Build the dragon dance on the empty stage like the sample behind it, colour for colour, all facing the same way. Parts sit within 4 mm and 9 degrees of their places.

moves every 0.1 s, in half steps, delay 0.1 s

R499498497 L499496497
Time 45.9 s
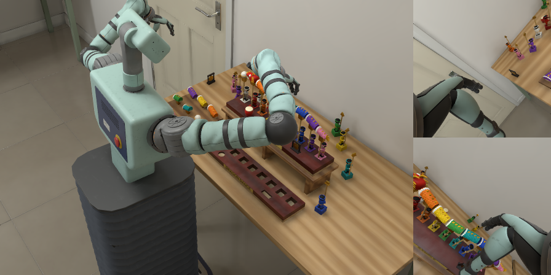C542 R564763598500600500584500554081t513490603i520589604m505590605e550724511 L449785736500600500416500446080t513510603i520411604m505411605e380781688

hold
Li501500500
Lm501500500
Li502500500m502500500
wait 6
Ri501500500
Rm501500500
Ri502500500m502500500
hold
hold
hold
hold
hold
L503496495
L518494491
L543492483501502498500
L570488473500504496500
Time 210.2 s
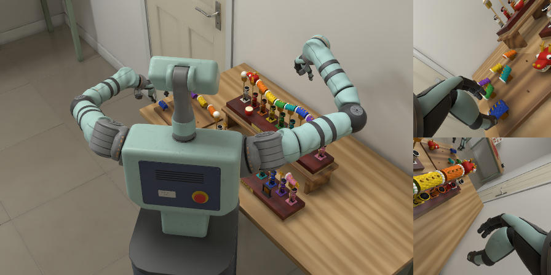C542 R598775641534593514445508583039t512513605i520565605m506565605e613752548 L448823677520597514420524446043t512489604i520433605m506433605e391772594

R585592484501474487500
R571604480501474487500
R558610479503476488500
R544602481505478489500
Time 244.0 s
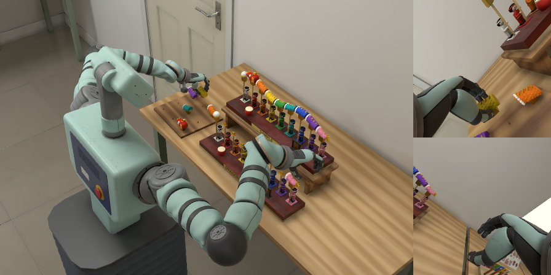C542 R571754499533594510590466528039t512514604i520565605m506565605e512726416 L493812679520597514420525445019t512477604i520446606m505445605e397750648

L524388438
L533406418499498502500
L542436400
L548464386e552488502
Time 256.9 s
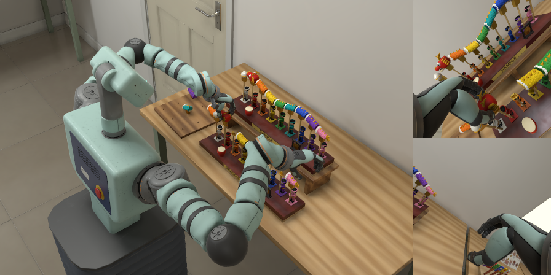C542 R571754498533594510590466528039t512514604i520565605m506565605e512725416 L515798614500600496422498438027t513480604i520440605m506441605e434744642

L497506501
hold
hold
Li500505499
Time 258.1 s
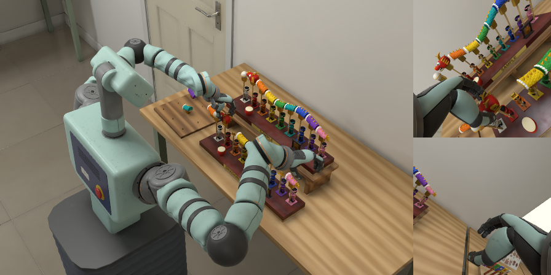C542 R571754498533594510590466528039t512514604i520565605m506565605e512725416 L515795614501600496421498438036t512485604i520436605m506436605e433743642

L476464528504500495500
L460482552508502493500
L444514573508504493500
L434542586508504493500
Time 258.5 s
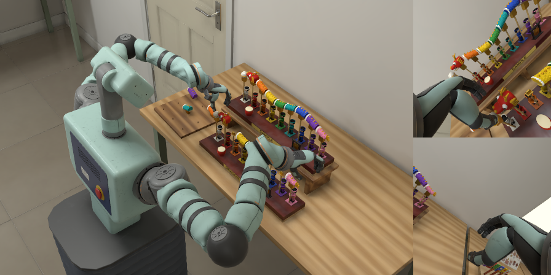C542 R571754498533594510590466528039t512514604i520565605m506565605e512725416 L508793625505600501421504439043t512488604i520433605m506433605e420742646

L429554591506502492500
L431558592506502492500
L432562590508502493500
L433562588508502493500
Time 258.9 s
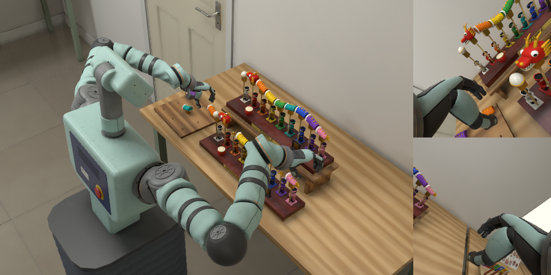C542 R571754498533594510590466528039t512514604i520565605m506565605e512725416 L493806646511599506420512441043t512488604i520433605m506433605e398748648

L434558586509502491500e434504491
L435556584509502491500e445502490
L441550574508504493500e454514490
L452540561505504494500e468514492
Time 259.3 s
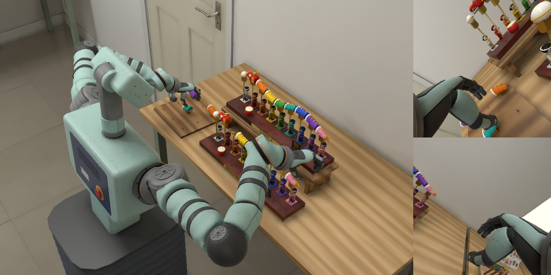C542 R571754498533594510590466528039t512514604i520565605m506565605e512726416 L479819664517598511419521445043t512488604i520433605m506433605e385749645

L465528541504500495500
L480514524503500497500
L492502512
L497498501501500498500
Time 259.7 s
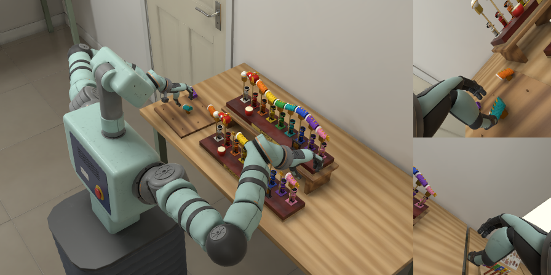C542 R571754499533594510590466528039t512514604i520565605m506565605e512726416 L474824671520597513419524446043t512488604i520433605m506433605e382751645

hold
hold
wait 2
L501498498
L502496496
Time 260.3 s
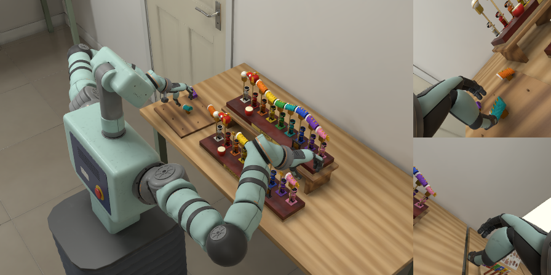C542 R571754498533594510590466528039t512514604i520565605m506565605e512726416 L474824671520597514420524446043t512488604i520433605m506433605e382751644

hold
hold
hold
L502522501t500493500i500506500m500505500
L507544503t500488500i500511500m500511500
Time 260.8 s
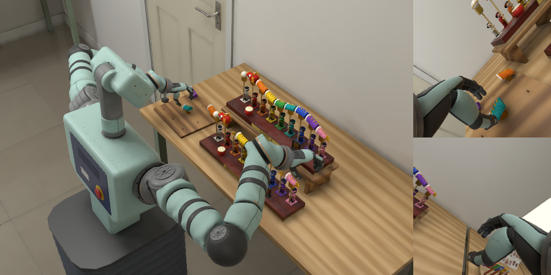C542 R571754498533594510590466528039t512514604i520565605m506565605e512726416 L474824671520597514420525446043t512488604i520433605m506433605e383753645

L509542504t500488500i500512500m500512500
L507530503502498501500t501496500i500501500m500501500
L502516501t500501500i500502500m500501500
L498504499500500500500t500501500i500502500m500501500
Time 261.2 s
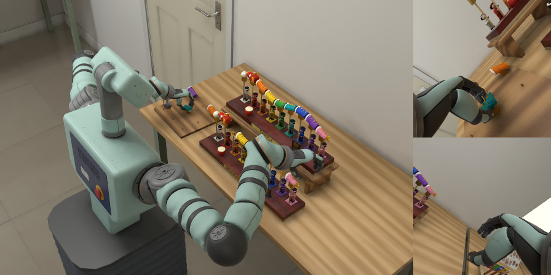C542 R571754499533594510590466528039t512514604i520565605m506565605e512726416 L476833672520597514420524445024t513478604i520442606m506442605e385759645

Lt500495499i500505499m500505499
Lt501490498i499506499m499506499
Lt501489497i499506498m499505498
Lm500505499
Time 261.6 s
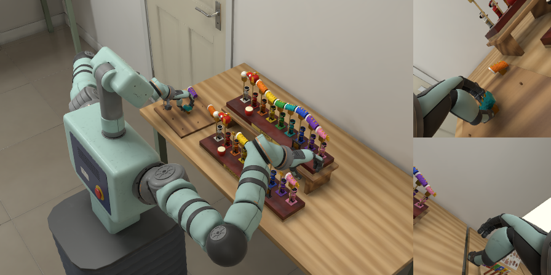C542 R571754498533594510590466528039t512514604i520565605m506565605e512726416 L476833672520597514420524445020t513477604i520445605m505445605e385759645

hold
L499494497
L499480497
L499460497
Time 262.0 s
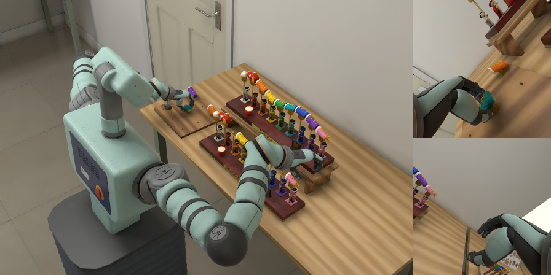C542 R571754499533594510590466528039t512514604i520565605m506565605e512726416 L476833672520597514420524445019t513477604i520445605m506445605e385758645

L501432494
L504404491
L509384484
L513374477
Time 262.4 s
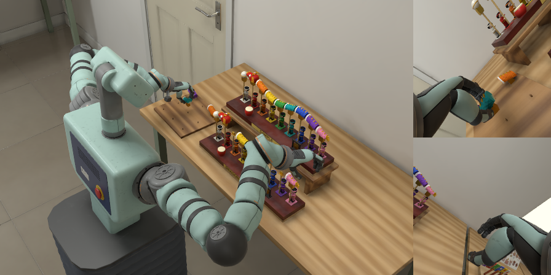C542 R571754499533594510590466528039t512514604i520565605m506565605e512726416 L477816671520597514420524445019t513477604i520446605m506445605e382746645

L519374469
L526378459500498500500e505448494
L537388444
L546402429
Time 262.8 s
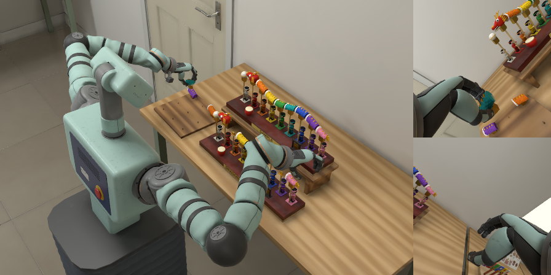C542 R571754498533594510590466528039t512514604i520565605m506565605e512726416 L482789663520597514421525444019t513477604i520446605m506445605e383735643

L557430414
L568456401
L573476395500498500500
L572490392t500490498m499505498
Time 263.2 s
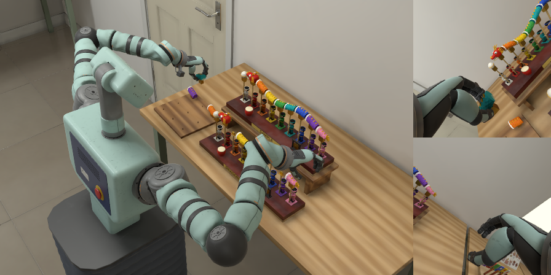C542 R571754498533594510590466528039t512514604i520565605m506565605e512726416 L496776643520597514421524444019t513477604i520446605m506445605e401734646

L571494394e620498494
L571494394498500499500e621492481
L569492393e624488469
L569492393e622488455
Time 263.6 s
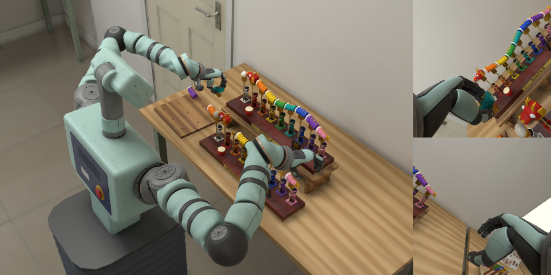C542 R571754498533594510590466528039t512514604i520565605m506565605e512726416 L513775619519597514421524443019t512477604i520446605m505445605e428732642

L568494395501498498500e618494444
L567496397e612496433
L569508398e602502428
L567524399498500499500
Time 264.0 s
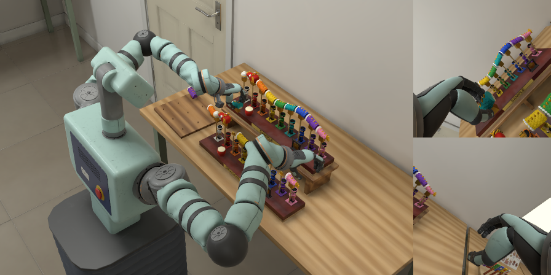C542 R571754498533594510590466528039t512514604i520565605m506565605e512726416 L529775596519597515422524442019t512477604i520446605m505445605e454731628

L560548409
L552568421
L538576442499500497500
L524572463
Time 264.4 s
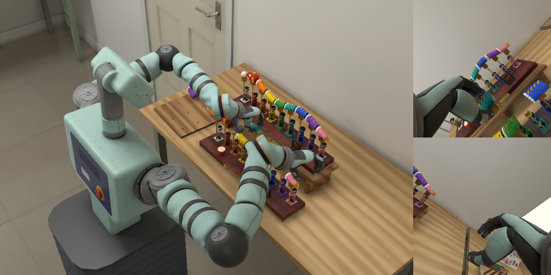C542 R571754498533594510590466528039t512514604i520565605m506565605e512726416 L543787576519597515422524442019t512477604i520446605m505445605e469740612

L512554479
L504534491
L499514497
hold
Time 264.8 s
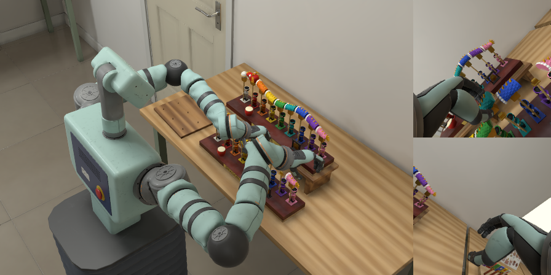C542 R571754498533594510590466528039t512514604i520565605m506565605e512726416 L546798572519597515422524442019t512477604i520446605m505445605e472746608

L497498501
hold
hold
L496496500500498500500
hold
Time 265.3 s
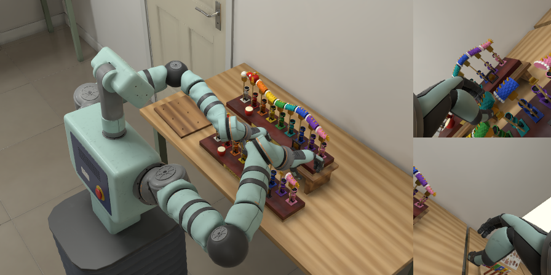C542 R571754498533594510590466528039t512514604i520565605m506565605e512726416 L546798572519597515422524442019t512477604i520446605m505445605e472746608

L497496501
hold
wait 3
L495496502
hold
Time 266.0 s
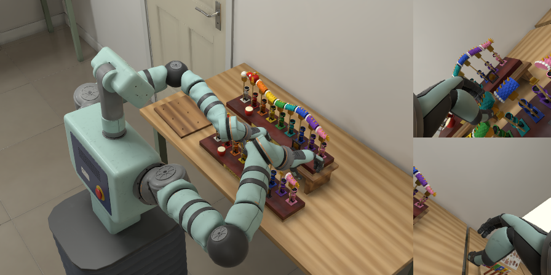C542 R571754498533594510590466528039t512514604i520565605m506565605e512726416 L546798572519597515423524441019t512477604i520446605m505445605e472746608

hold
hold
L497500503499496506500
L498502504499492513500i500504500m500505498
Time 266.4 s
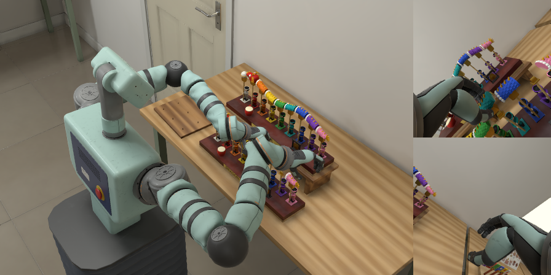C542 R571754498533594510590466528039t512514604i520565605m506565605e512726416 L546799573517597515423523440019t512477604i520446605m505445605e472746608

L499502502500490513500
L499502502501492512500
L499500502499496506500
hold
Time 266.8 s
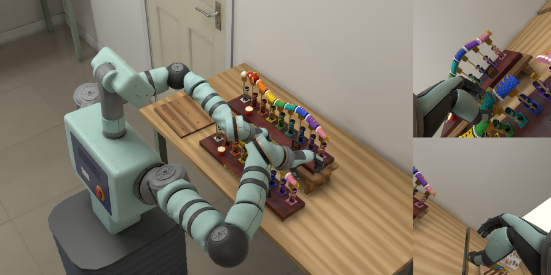C542 R571754498533594510590466528039t512514604i520565605m506565605e512726416 L546800573508599515425516436019t512477604i520446606m505445605e474746605

hold
L496496500t499491498
hold
Lt500491498
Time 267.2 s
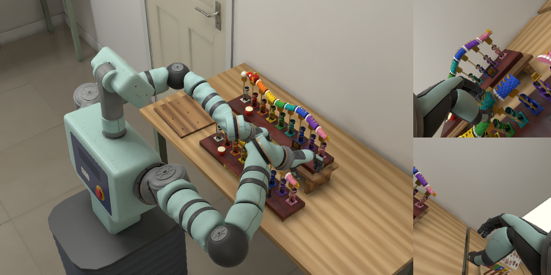C542 R571754498533594510590466528039t512514604i520565605m506565605e512726416 L546800573508599515425516436019t512477604i520446606m505445605e474746605

Li499503499
Lt501491498m500504498
hold
Lt501490497m500505498
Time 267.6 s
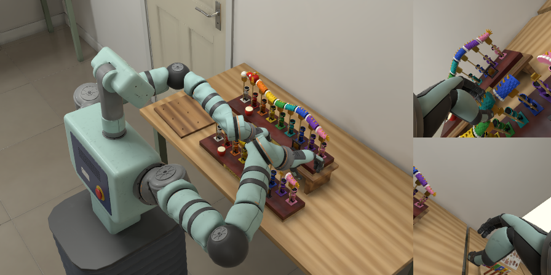C542 R571754498533594510590466528039t512514604i520565605m506565605e512726416 L546800573508599515425516436019t512477604i520446605m505445605e474746605

L497496501498498495500i500504499
L498496499493496490500
L498500499494496493500
L497506501
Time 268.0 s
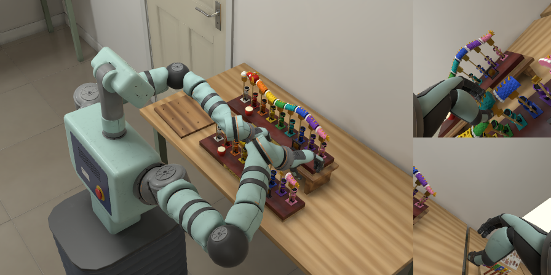C542 R571754498533594510590466528039t512514604i520565605m506565605e512726416 L546800573512598512427517434019t512477604i520446605m506445605e473746606

L497508501
L497506501
L496504500
L496506500
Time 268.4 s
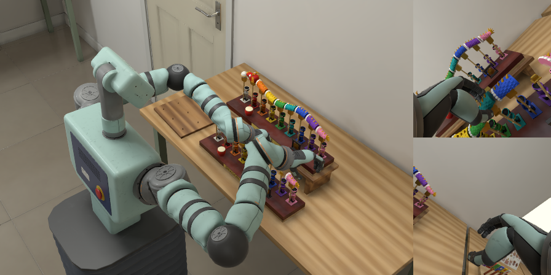C542 R571754498533594510590466528039t512514604i520565605m506565605e512726416 L546802573512598512427517434019t512477604i520446605m506445605e473748606

L497506501
hold
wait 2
L496498498t501494499i499502499m500503499
Lt500499500i500501500m500501500
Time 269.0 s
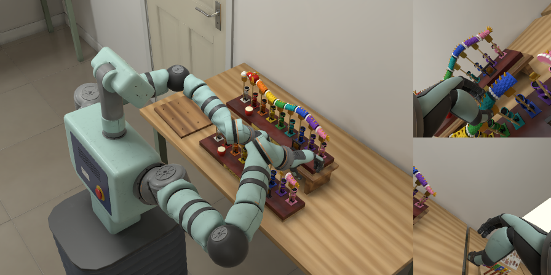C542 R571754498533594510590466528039t512514604i520565605m506565605e512726416 L547803573512598512427517434019t512477604i520446605m506445605e473748605

L497498501t500501500i500499500m500499500
L497496501t500501500i500498500m500498500
L494486499t500502500i500497500m500498500
L493472497t500503500i500497500m500497500
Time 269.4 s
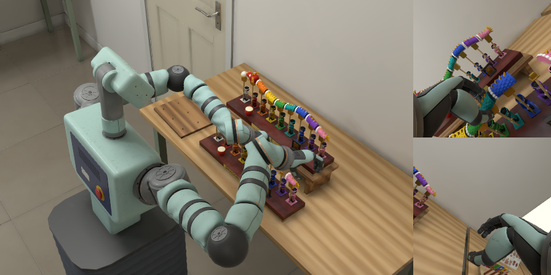C542 R571754498533594510590466528039t512514604i520565605m506565605e512726416 L546803573512598512427517434023t512479604i520444605m506443605e473748606

L490452498t500508500i500491500m500492500
L486434502t501509500i500490500m500490500e495456506
L475410517501502498500e483440523
L461396537501504498500
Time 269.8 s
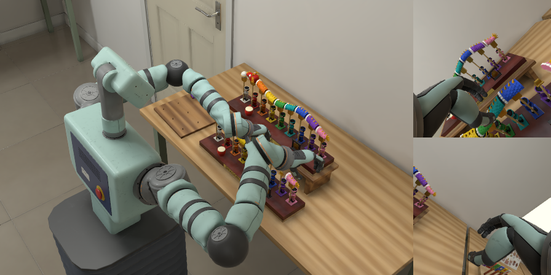C542 R571754498533594510590466528039t512514604i520565605m506565605e512726416 L544791573513598512427518434039t512486604i520435606m506435605e471738609

L448414569501504498500
L443446599503504499500
L442478616502506501500
L442502625500504500500
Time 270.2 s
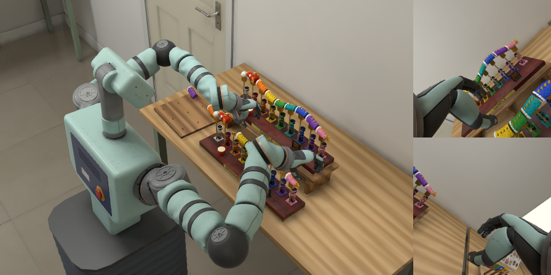C542 R571754498533594510590466528039t512514604i520565605m506565605e512726416 L535776586515598513425520436043t513489604i520433605m506432605e460731622

L444514626501504498500
L442518625503504499500
L442516625503504499500
L443518623501504498500
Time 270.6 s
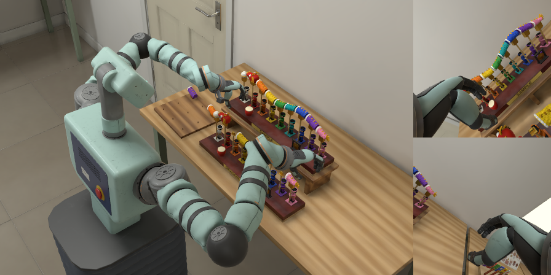C542 R571754498533594510590466528039t512514604i520565605m506565605e512726416 L521780618516598513423521440043t513489604i520433605m506432605e431738643

L444522626501504498500
L445530624503504499500
L449552611503504499500
L455576598501504498500e440528505
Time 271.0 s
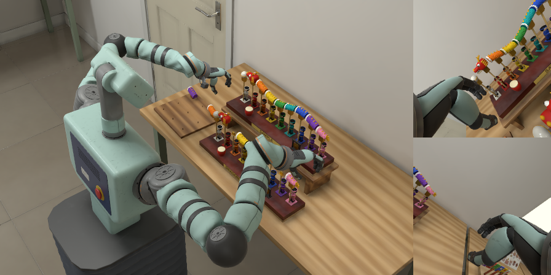C542 R571754498533594510590466528039t512514604i520565605m506565605e512726416 L509786645518597513421522443043t513489604i520433605m506432605e409744648

L463600580501504498500
L472614560
L480610539501502498500
L486596525
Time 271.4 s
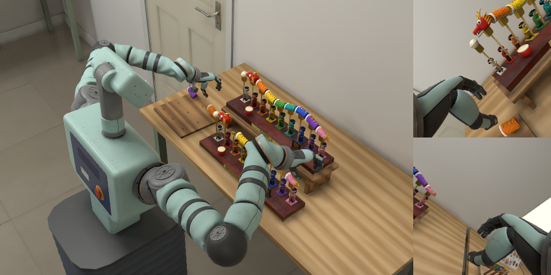C542 R571754498533594510590466528039t512514604i520565605m506565605e512726416 L502809662519597513420523445043t513489604i520433605m506432605e403754648

L491568514501500498500
L496538505
L497516501
hold
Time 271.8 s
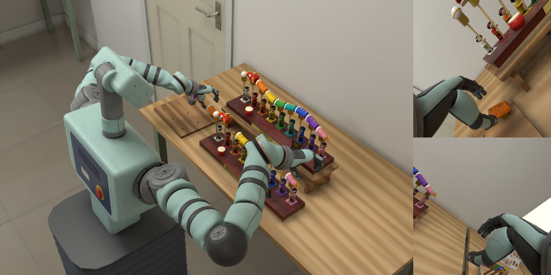C542 R571754498533594510590466528039t512514604i520565605m506565605e512726416 L501823665520597513419524446043t513489604i520433605m506432605e403761647

hold
hold
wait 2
L499496497
hold
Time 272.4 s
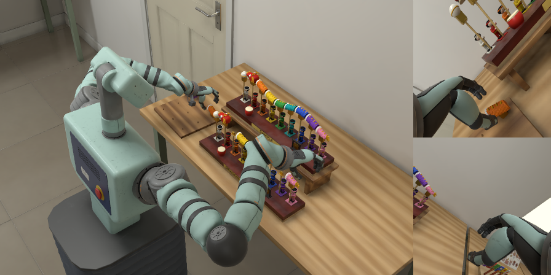C542 R571754498533594510590466528039t512514604i520565605m506565605e512726416 L501823665520597513420524446043t513489604i520433605m506432605e403761647

hold
hold
L504520502t500493500i500506500m500505500
L509542504t500488500i500512500m500511500e520526496
L509542504t500488500i500512500m500512500e520524496
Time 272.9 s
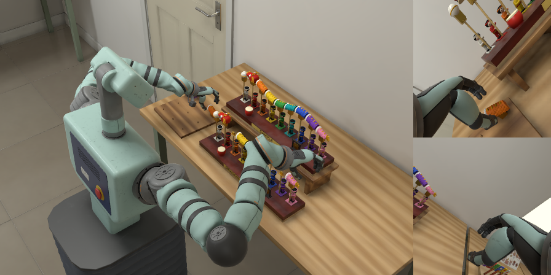C542 R571754498533594510590466528039t512514604i520565605m506565605e512726416 L502827665520597513420524446038t513486604i520436606m506435605e405764647

L505532503t500497500i499502500m500501500
L502516501t501494499i499503499m499502499
L498502499t500498500i500502500m499500500
Li500504500m500503500
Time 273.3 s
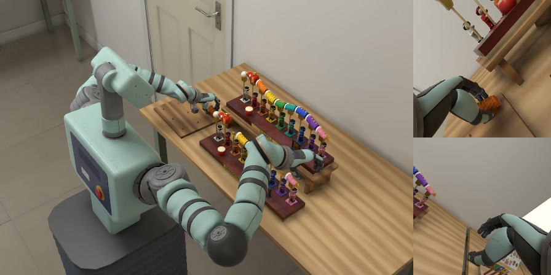C542 R571754498533594510590466528039t512514604i520565605m506565605e512726416 L503833666520597513420524446022t513477604i520443605m505441605e407767646

Lt500495499i500505499m500504499
Lt501491497i499506498m500505498
hold
Lt501490498i499506499m500505499
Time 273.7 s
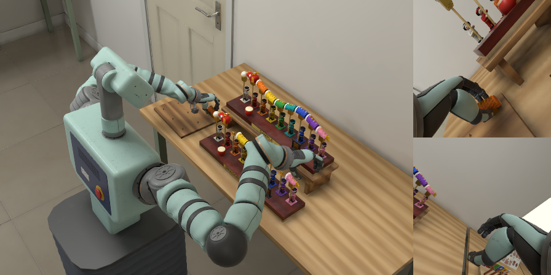C542 R571754498533594510590466528039t512514604i520565605m506565605e512726416 L503833666520597513420524446019t513476604i520445605m505443604e407767646

L498494499
L498480499
L498458499t501490497
L500426496
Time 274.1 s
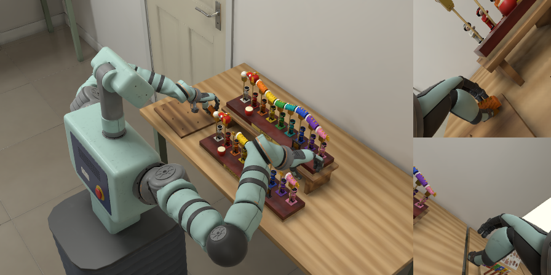C542 R571754498533594510590466528039t512514604i520565605m506565605e512726416 L503830666520597513420524446019t513476604i520446606m505444605e406764647

L503396488t501491497
L507378481
L513370473500498500500e505430503
L524376458e518434499
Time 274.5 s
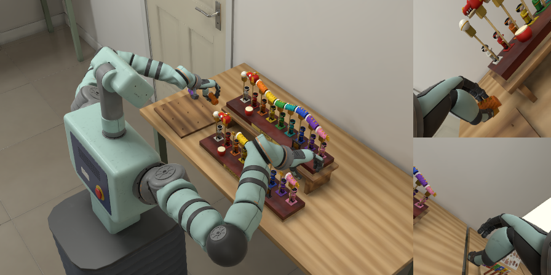C542 R571754498533594510590466528039t512514604i520565605m506565605e512726416 L504807663520597514420524445019t513476604i520446606m505444605e405750648

L536388442
L550414420500498500500
L559440402
L554454388500498500500
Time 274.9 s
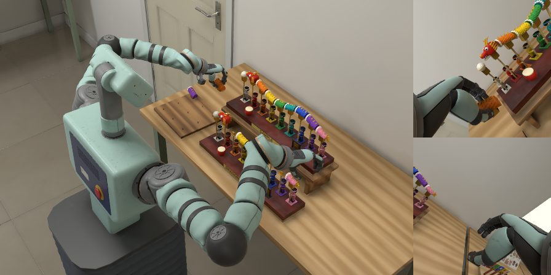C542 R571754498533594510590466528039t512514604i520565605m506565605e512726416 L514786648520597514421524444019t513476604i520446606m505444605e417742647

L545458380
L530464377500498500500e583476472
L518478380e579472466
L507512395498498499500
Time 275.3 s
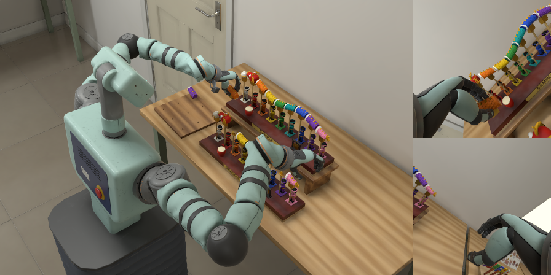C542 R571754498533594510590466528039t512514604i520565605m506565605e512726416 L523779625519597515421524443019t513476604i520446606m505444605e431739643

L499546416498498499500
L493572444
L488580468
L490562484
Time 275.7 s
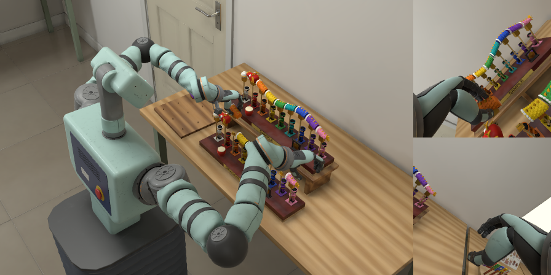C542 R571754498533594510590466528039t512514604i520565605m506565605e512726416 L524790605519597515422524442019t513476604i520446606m505444605e444745637

L492536494
L493516497500498500500
hold
hold
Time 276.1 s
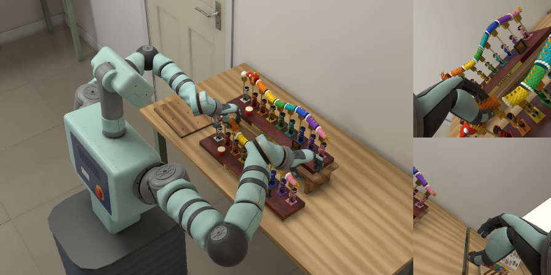C542 R571754498533594510590466528039t512514604i520565605m506565605e512726416 L522798603519597515423524441019t513476604i520446606m505444605e445748637

hold
hold
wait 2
L497498503
hold
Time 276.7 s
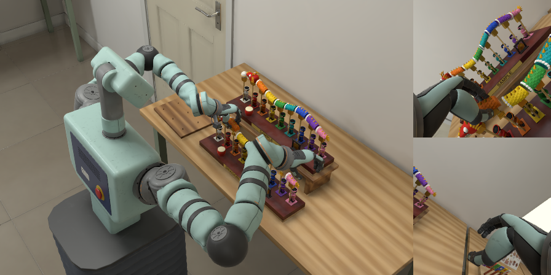C542 R571754498533594510590466528039t512514604i520565605m506565605e512726416 L523798603519597515423524441019t513476604i520446606m505444605e444748637

hold
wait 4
L496498498499502497500
L498502499495504496500
L498506499494504495500
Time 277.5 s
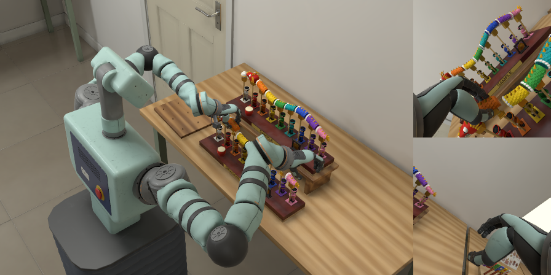C542 R571754498533594510590466528039t512514604i520565605m506565605e512726416 L523798603520597514422524442019t513476604i520446606m505444605e443749638

L498508499
L496508500
L496506500
L498504499
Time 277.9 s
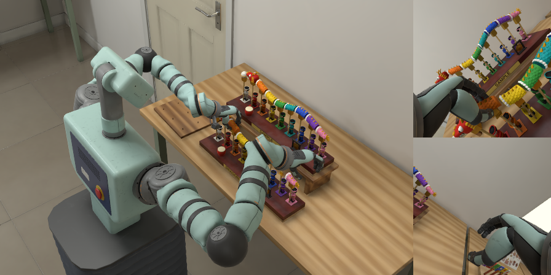C542 R571754498533594510590466528039t512514604i520565605m506565605e512726416 L523801603522597511422524442019t513476604i520446606m505444605e443751638

L498506499
L497506501
L497502501
hold
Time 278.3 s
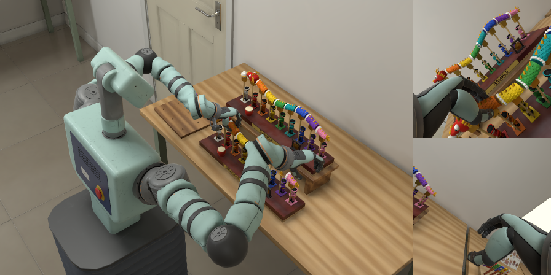C542 R571754498533594510590466528039t512514604i520565605m506565605e512726416 L523802603522597511422524442019t513476604i520446606m505444605e443752638

L496498500
hold
hold
Lt502491498
Lt501496499i500503499m500502499
